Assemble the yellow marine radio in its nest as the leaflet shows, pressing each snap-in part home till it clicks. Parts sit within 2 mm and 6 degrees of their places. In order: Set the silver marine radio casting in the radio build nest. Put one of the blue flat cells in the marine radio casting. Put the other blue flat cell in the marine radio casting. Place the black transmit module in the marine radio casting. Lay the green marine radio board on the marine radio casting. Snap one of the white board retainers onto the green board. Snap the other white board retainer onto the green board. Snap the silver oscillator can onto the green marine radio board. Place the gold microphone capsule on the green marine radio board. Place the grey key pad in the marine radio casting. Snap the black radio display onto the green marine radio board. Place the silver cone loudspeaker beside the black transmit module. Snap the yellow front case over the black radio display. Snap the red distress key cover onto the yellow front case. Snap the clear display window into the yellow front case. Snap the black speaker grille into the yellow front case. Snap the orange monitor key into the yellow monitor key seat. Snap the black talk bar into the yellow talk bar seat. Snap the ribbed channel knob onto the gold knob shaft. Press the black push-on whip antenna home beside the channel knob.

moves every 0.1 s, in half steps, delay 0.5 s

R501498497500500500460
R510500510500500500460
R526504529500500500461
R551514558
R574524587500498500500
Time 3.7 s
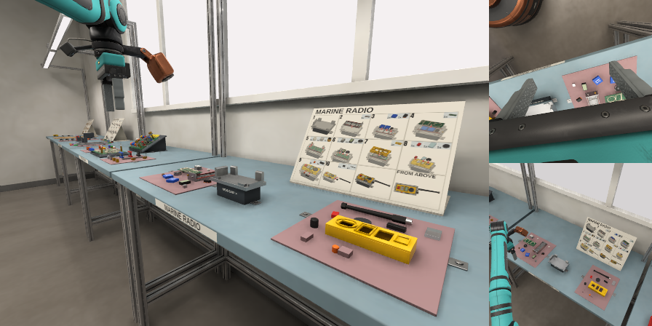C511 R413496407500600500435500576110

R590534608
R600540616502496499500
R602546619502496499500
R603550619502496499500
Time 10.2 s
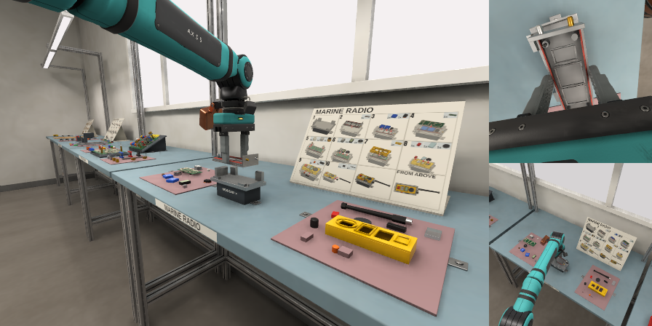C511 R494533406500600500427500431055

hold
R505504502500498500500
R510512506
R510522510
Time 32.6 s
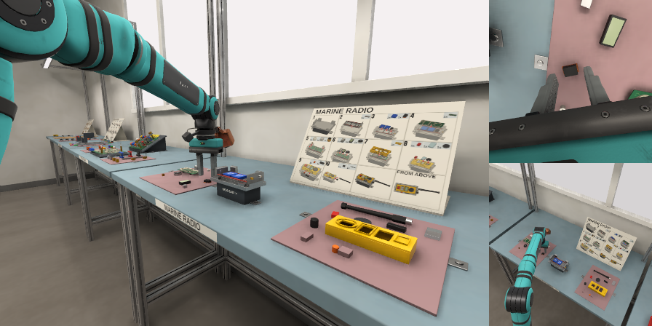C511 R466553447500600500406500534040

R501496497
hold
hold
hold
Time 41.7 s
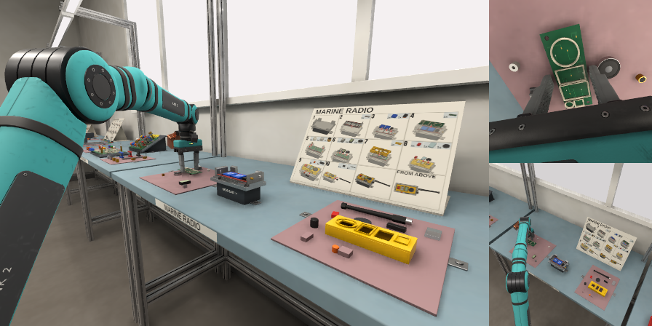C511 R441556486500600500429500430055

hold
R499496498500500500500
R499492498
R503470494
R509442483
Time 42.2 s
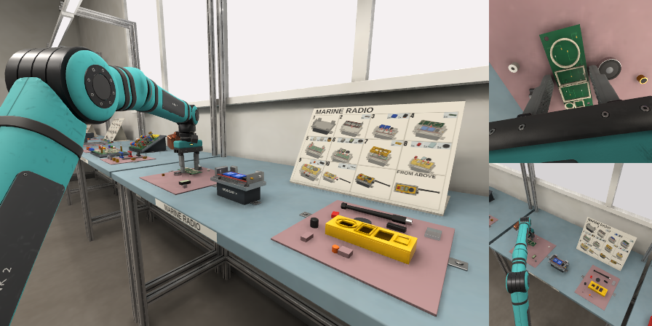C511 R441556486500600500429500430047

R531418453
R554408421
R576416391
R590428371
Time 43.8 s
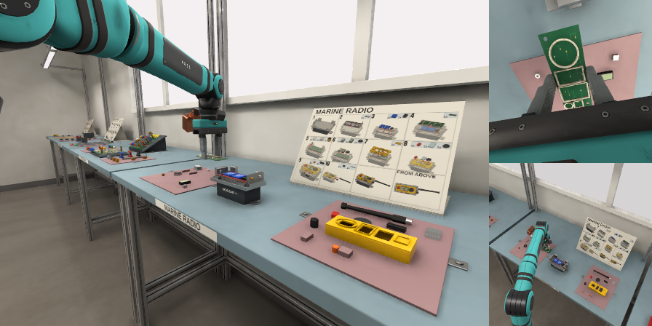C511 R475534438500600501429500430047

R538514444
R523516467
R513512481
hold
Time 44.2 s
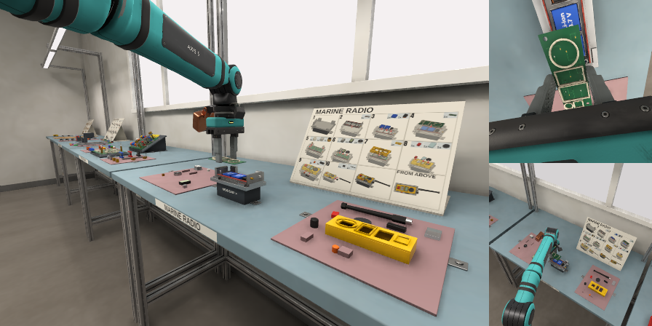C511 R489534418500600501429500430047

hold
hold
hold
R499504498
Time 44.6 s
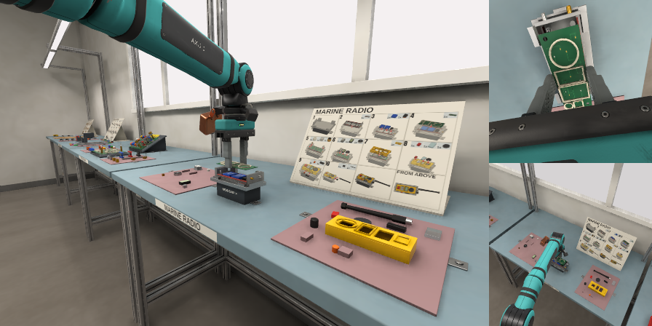C511 R495536410500600500429500430047

R498510497
R498516497
R498518497
R499516498
R499516498
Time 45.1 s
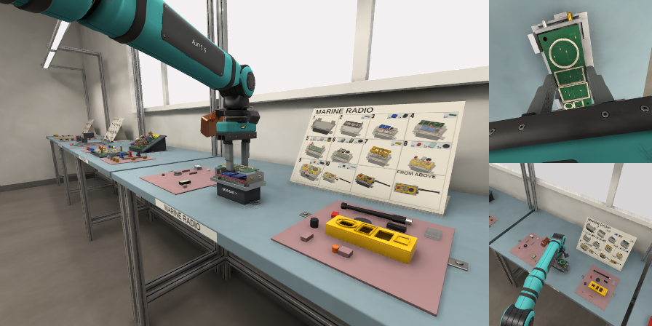C511 R495537409500600500429500430047

R499514498
R499510498
R501506497
hold
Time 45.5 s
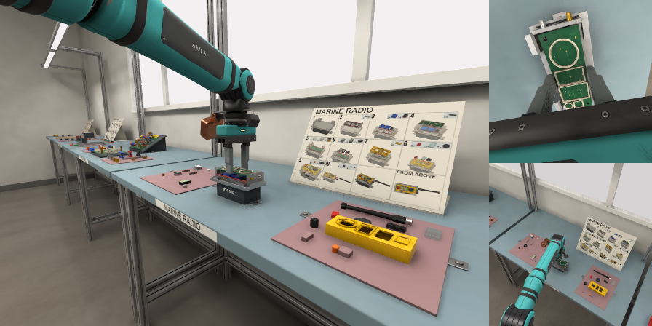C511 R495540409500600500429500430047

hold
R501500497501500502510
R499500498501500502509
hold
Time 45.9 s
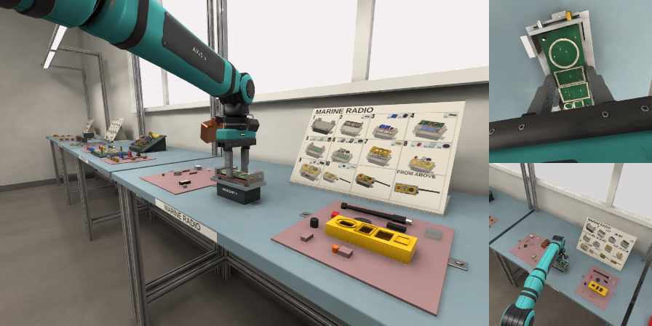C511 R495542409500600500429500430047

hold
R499492498
R500472500
R498448508
R489432541
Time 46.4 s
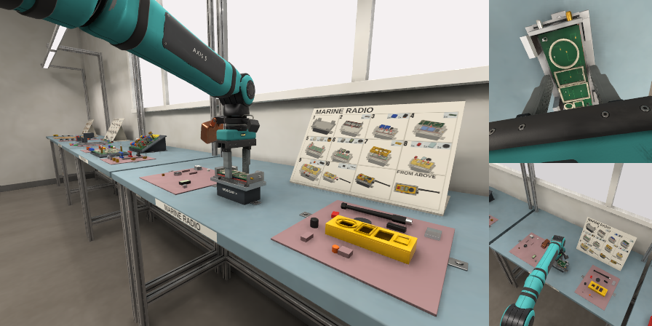C511 R495542409499600500429500430056

R480432578
R471454615
R466480636
R461506646
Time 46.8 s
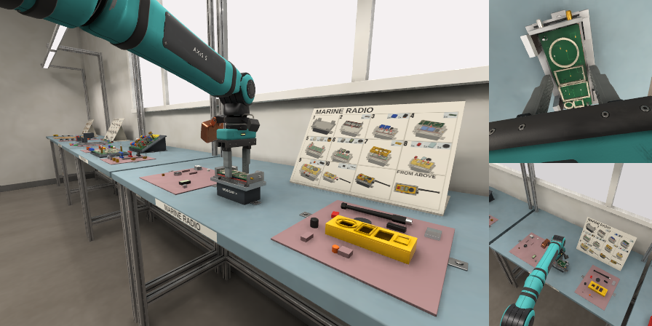C511 R495540409499600500429500430056

R460524649
R460538649
R462548645502500499500
R466552632
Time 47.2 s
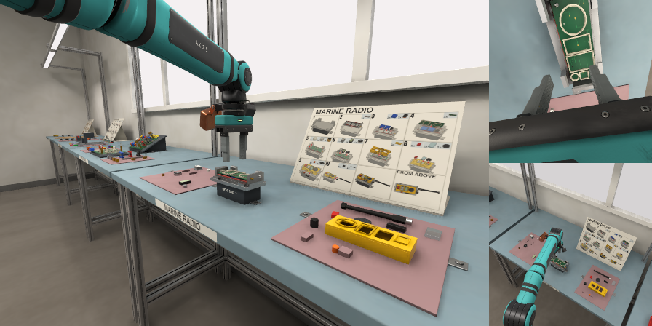C511 R492532423499600500429500430056

R471554612
R478552583
R483550560
R490542535
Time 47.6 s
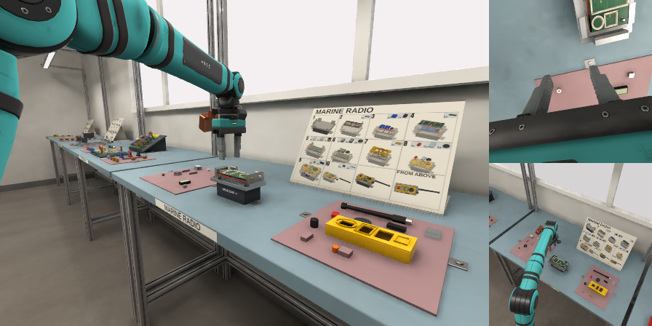C511 R486536446499600500429499430056

R494532517
R498520505
hold
hold
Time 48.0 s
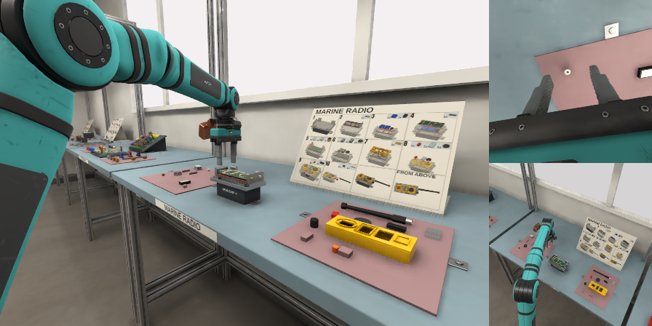C511 R482545461500600500429500430056

hold
hold
R500516496500500500467
R500532496
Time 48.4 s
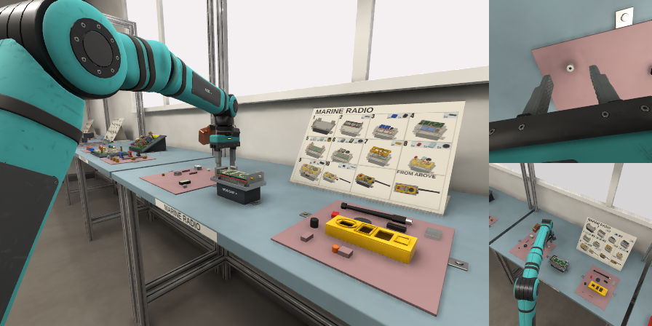C511 R482549463500600500429500430056

R500540496
R501536497
R501522497
hold
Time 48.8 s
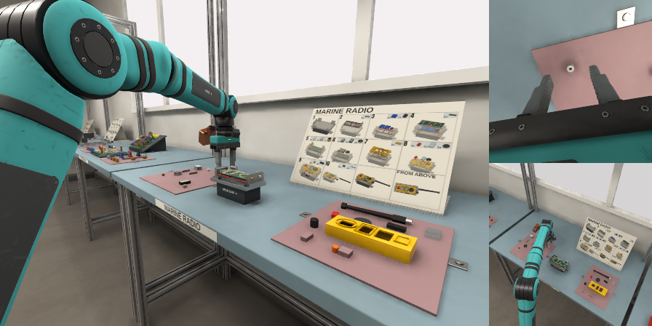C511 R482550463500600500429500430041

hold
hold
hold
R499498498500500500477
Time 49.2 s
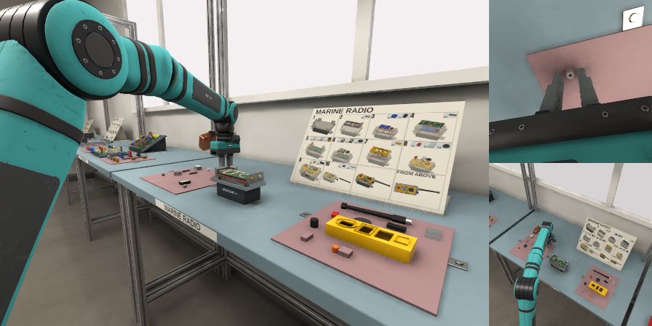C511 R482556463500600500429500430023

hold
hold
hold
R500482496
R499456494
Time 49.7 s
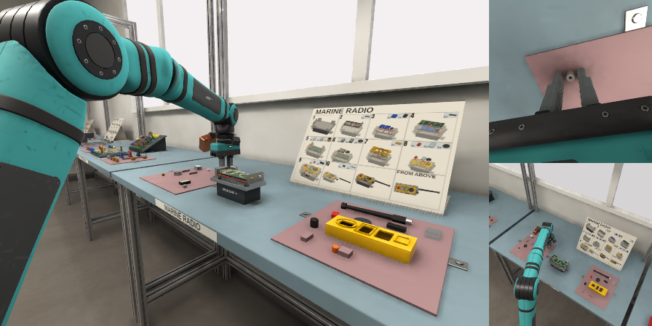C511 R482556463500600500429500430019

R501424477
R501394449
R502386414
R501396380
R501418355
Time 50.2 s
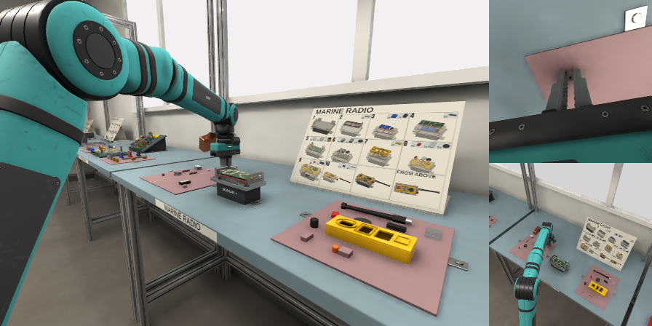C511 R482555463500600500429500430011

R499438340
R499456340
R501472350
R501488371
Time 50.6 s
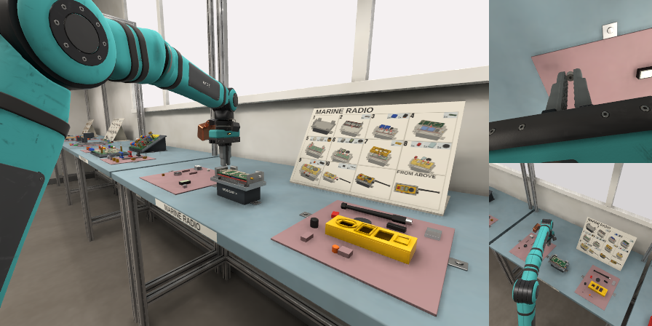C511 R482540454500600500429500430011

R501500396
R501510424
R500516452
R500516472
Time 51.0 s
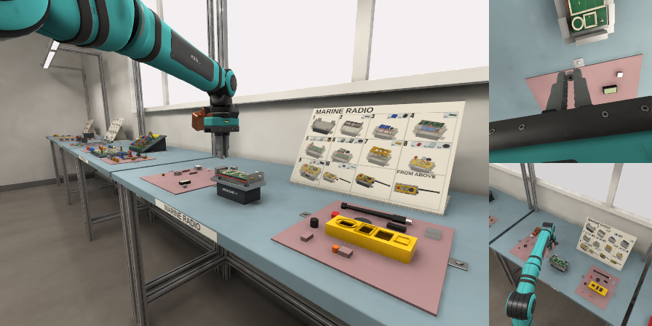C511 R482532431500600501429500430011

hold
hold
hold
hold
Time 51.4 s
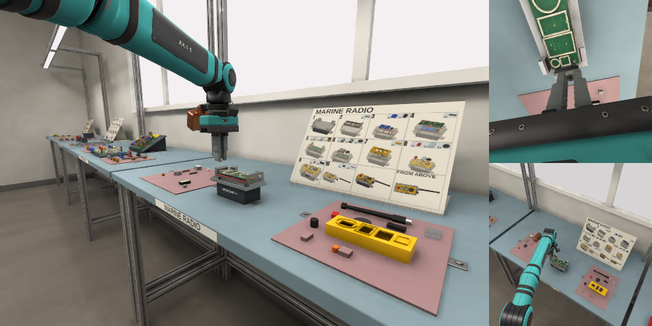C511 R482533418500600500429500430011

R498506497
R498514497
R498520497
R501520497
R501520497
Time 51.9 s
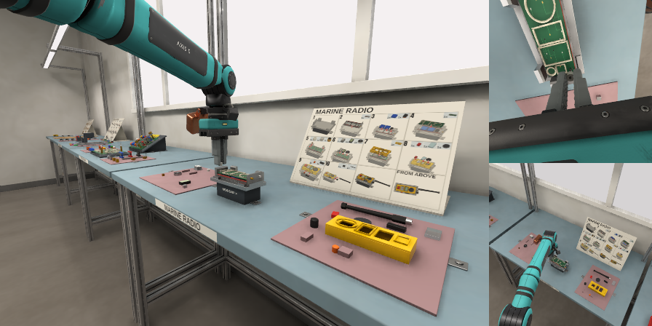C511 R482535416500600500429500430011

R501518497
R501520497
R498520497
R499522498
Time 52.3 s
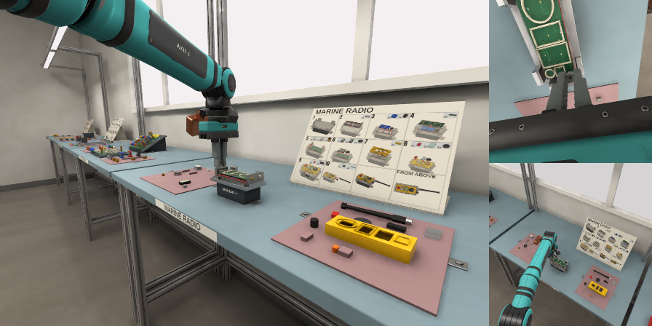C511 R482538416500600500429500430011

hold
R499516498
R500508496
R500502496
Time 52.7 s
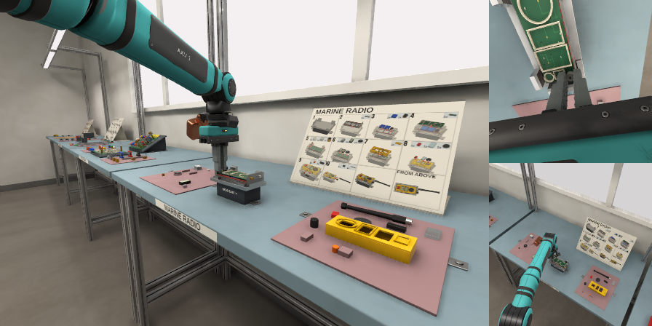C511 R482540416500600500429500430011

R500498496
R500496496
hold
hold
hold
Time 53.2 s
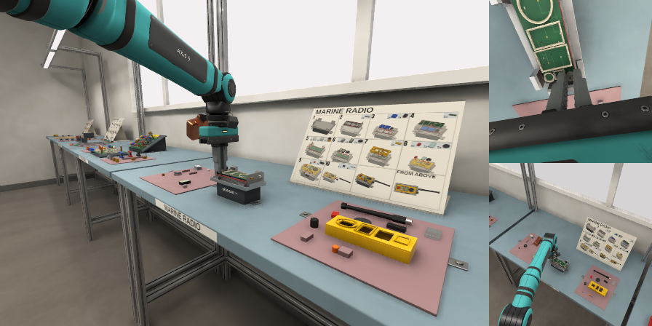C511 R482540416500600500429500430011

R498496497500500500510
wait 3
R499484503
R498462508500504500500
R488450536500516500500
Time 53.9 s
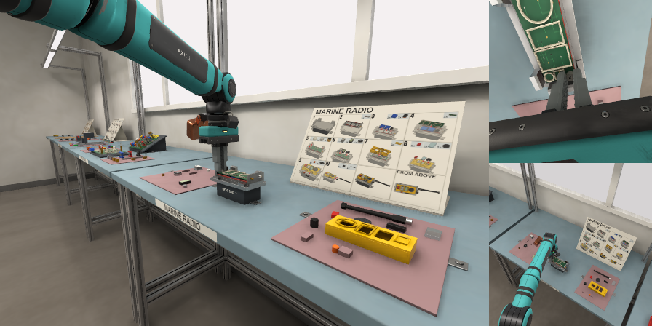C511 R482540416500600500429500430021

R474456581500536500500
R461476623500556500500
R452494651500570500500
R449506662500576500500
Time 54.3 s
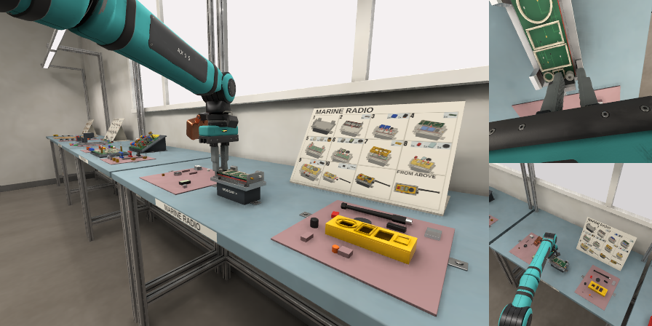C511 R482538417500600500428500430021

R448510665502580499500
R446516666502582499500
R446518666502582499500
R448524665502582499500
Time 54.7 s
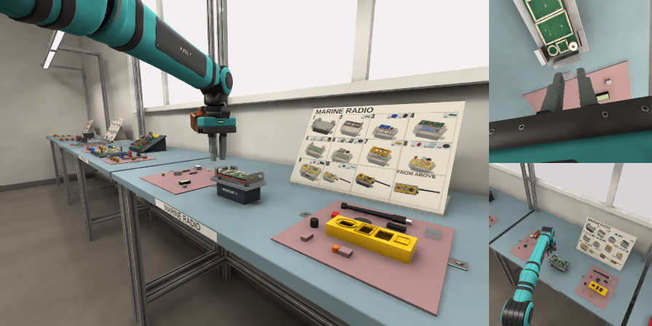C511 R478534431500600500415500448021

R448528665502580499500
R451532654502574499500
R454536638503566501500
R464538615503552501500
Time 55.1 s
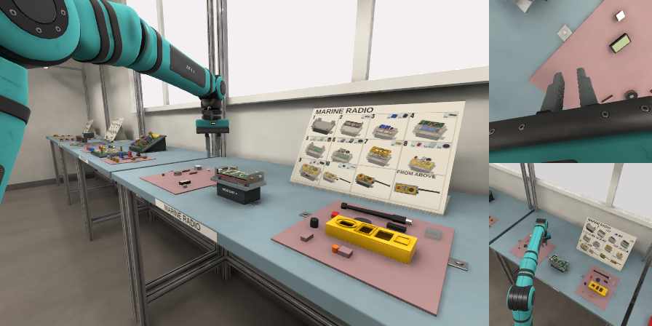C511 R470536456500600500401500487021

R471540587501538502500
R480540557500522500500
R488536532500512500500
R494526515
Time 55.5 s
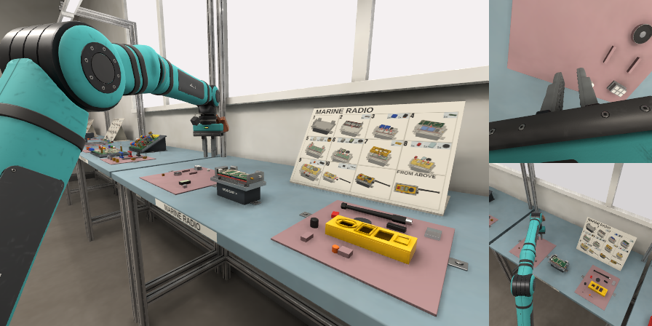C511 R463540480500600500404501527021

hold
hold
hold
hold
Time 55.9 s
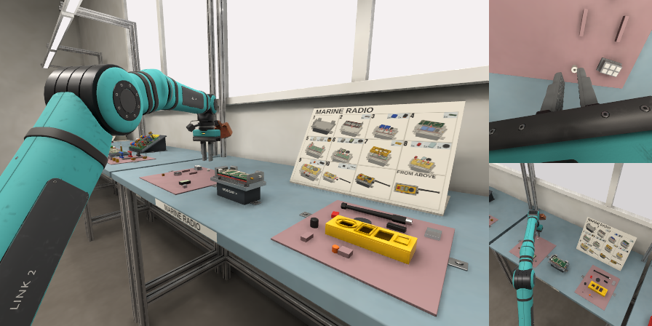C511 R459547492500600500409500542021

hold
R500516496500500500503
R500534496
R500542496
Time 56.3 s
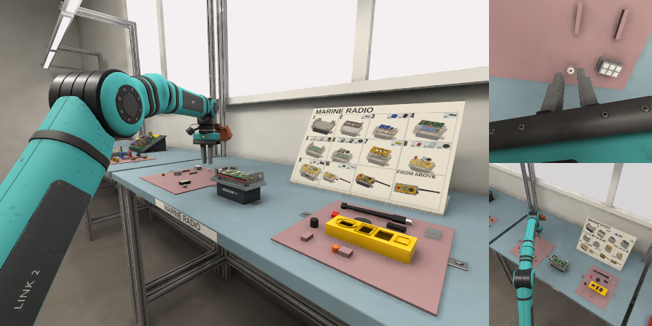C511 R459549492500600500410500543021

R501536497
R501520497
hold
hold
hold
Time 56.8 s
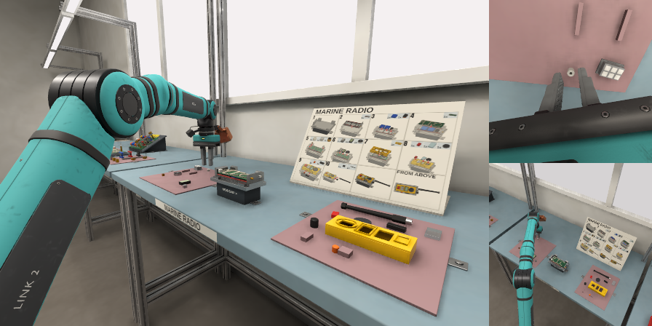C511 R459553492500600500410500543024

hold
R499498498502500499476
hold
hold
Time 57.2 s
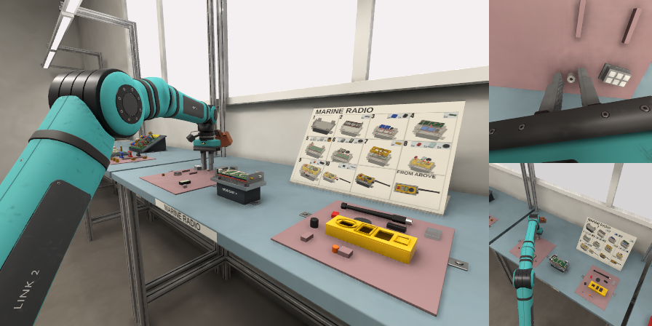C511 R459556492500600500410500543024

hold
R502482495500502500500
R504456491500506500500
R514428472500522500500
R531406441500546500500
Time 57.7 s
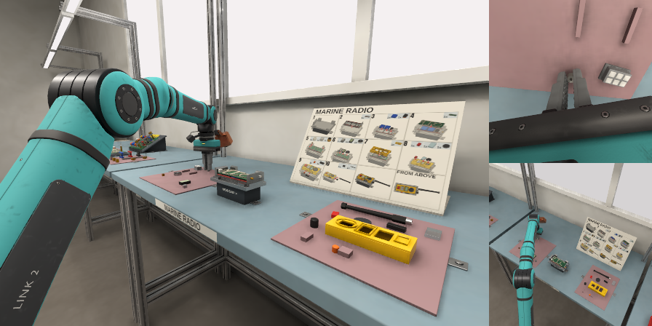C511 R459556492501600500410500543010

R548406406500568500500
R565418379500582500500
R572434363500590500500
R577448356500592500500
R580458352500594500500
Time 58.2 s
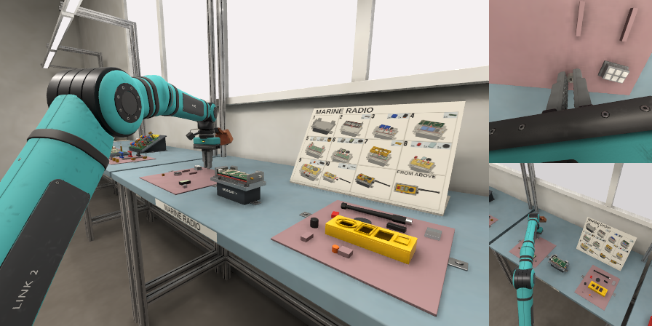C511 R460550491501600500412500548010

R580466349500596500500
R581472346497596499500
R583476345497596499500
R583480345497596499500
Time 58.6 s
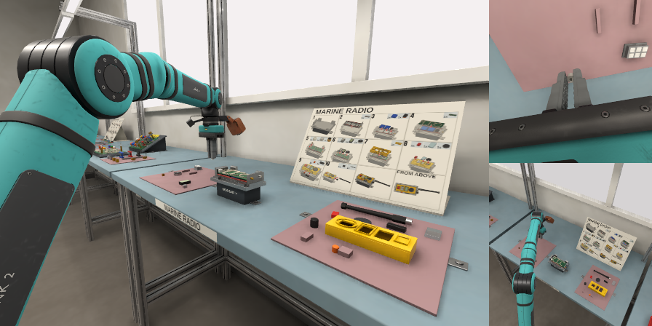C511 R469539474500600500439500579010

R583484345499594498500
R583486345499592498500
R583490345499590498500
R578494353497584499500
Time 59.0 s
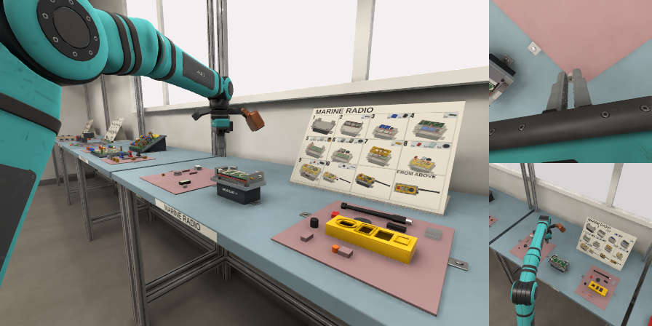C511 R481534452500600501484499599010

R570498364498576501500
R561502383498560501500
R550508405500542500500
R537512431499524498500
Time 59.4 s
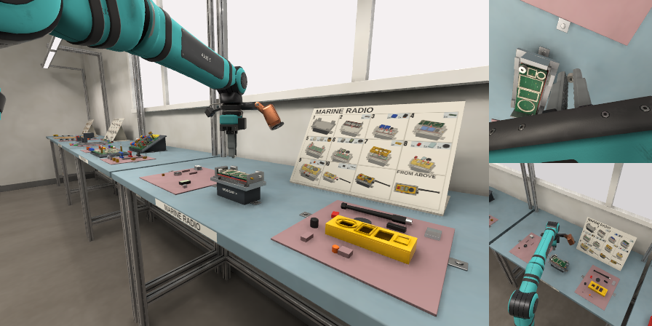C511 R493532429500600501532500595010

R525516454499512498500
R513514474
hold
hold
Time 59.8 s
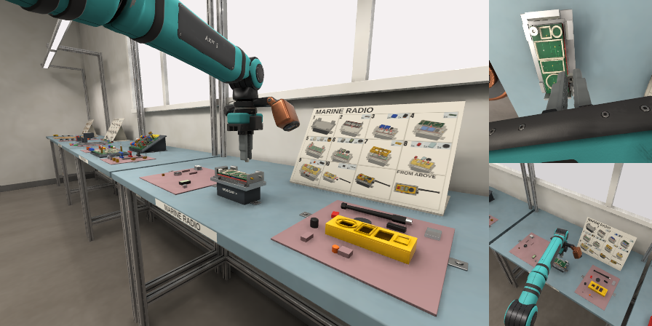C511 R503531410500600500565500576010

hold
hold
R499506498
R499512498
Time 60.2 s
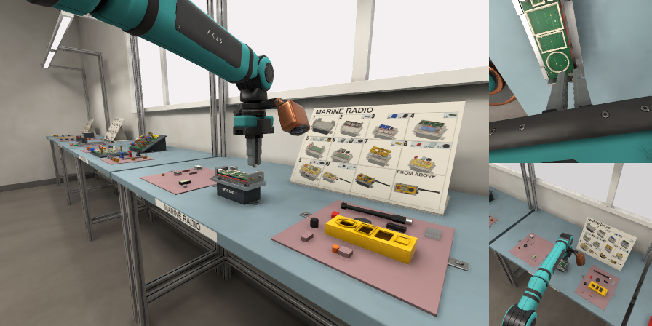C511 R507534403500600500571500570010

R499516498
R499516498
R499512498
R499510498
hold
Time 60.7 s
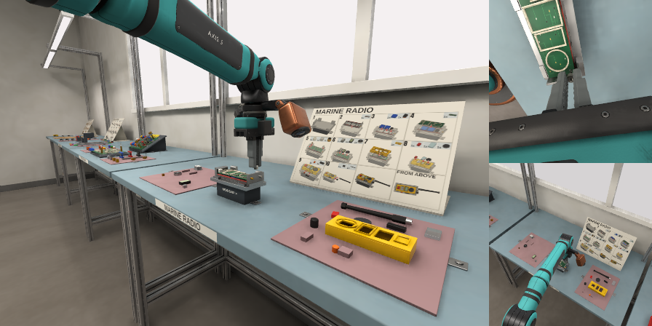C511 R507535403500600500571500570010

R501502497
hold
hold
hold
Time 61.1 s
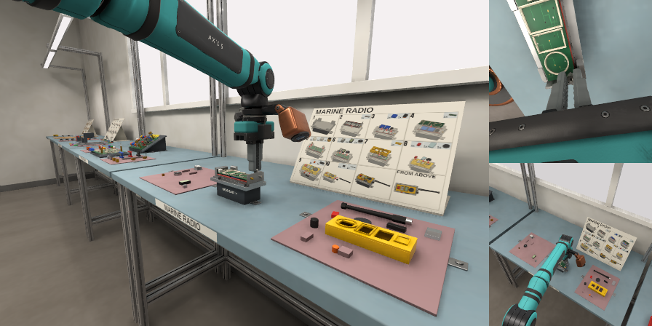C511 R507537403500600500571500570010

R499498498500500500510
R499498498500500500506
hold
hold
hold
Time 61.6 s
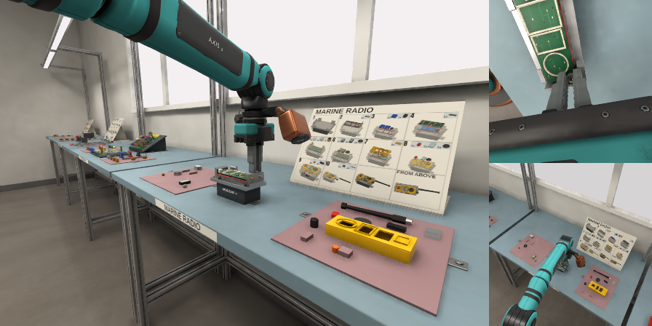C511 R507538403500600500571500570010

hold
R499498498500500500484
hold
hold
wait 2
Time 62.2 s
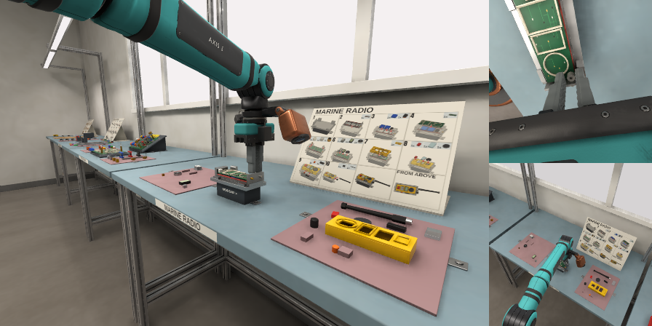C511 R507538403500600500571500570016

R500500496
R500506496
R500512496
R501518497
R499522498
R499518498
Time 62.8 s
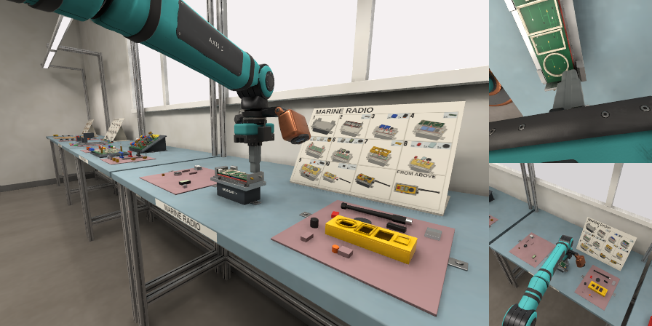C511 R507538403500600500571500570000

R499508498
R499498498
R499488498
R501484497
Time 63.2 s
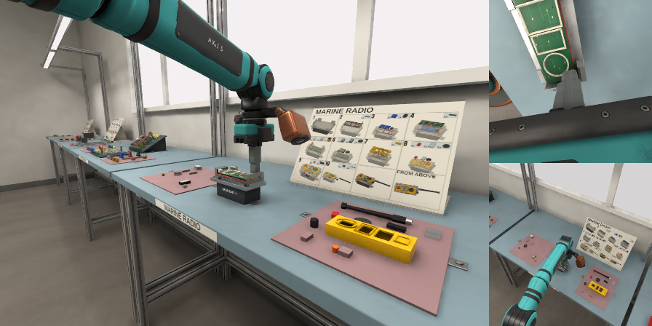C511 R507539403501600500571500570000

hold
hold
R498492497
hold
hold
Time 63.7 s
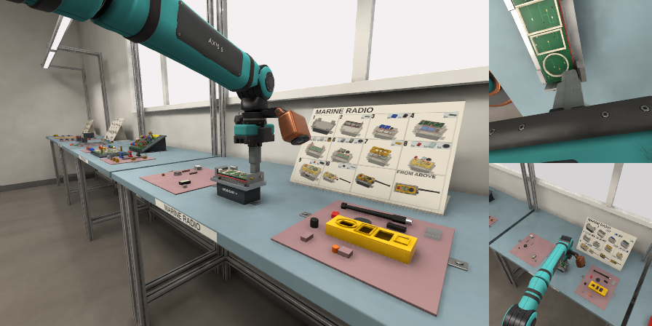C511 R507539403500600500571500570000

hold
R481484506500488500523
R458472519500472500500
R419468539500444500500
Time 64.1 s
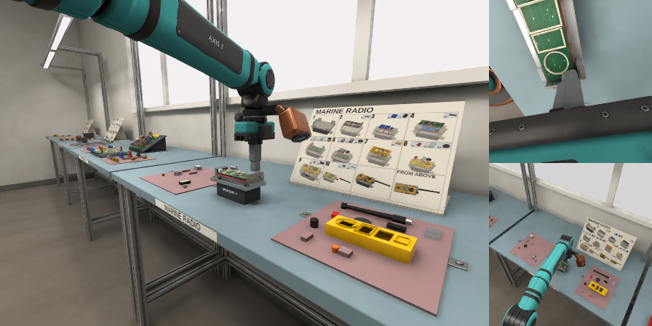C511 R507537402500600500571500570000

R385474553500422500500
R362486564500404500500
R353494569501396502500
R353502569501392502500
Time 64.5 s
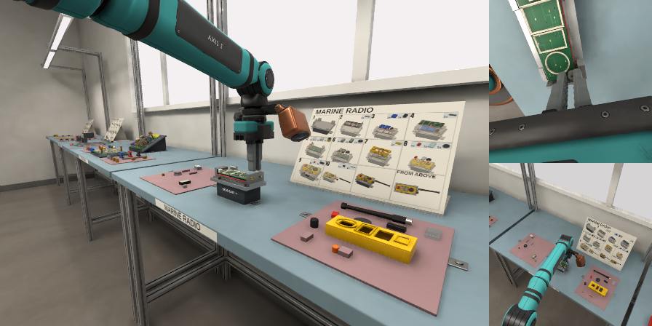C511 R506536403500600500568500573023

R353508569501392502500
R355518568501392502500
R356526567501392502500
R370540562501400502500
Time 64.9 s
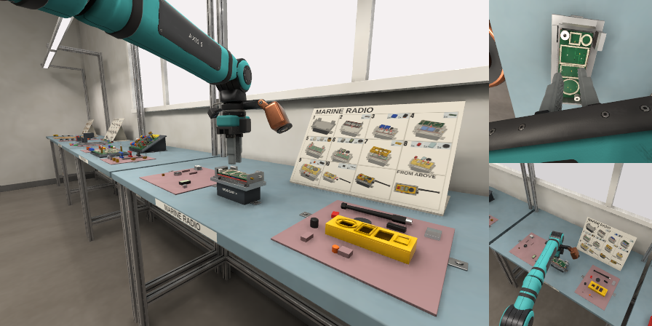C511 R488533412501600499531501595023

R387552552501412502500
R418560537501436502500
R447562523503458501500
R474554510
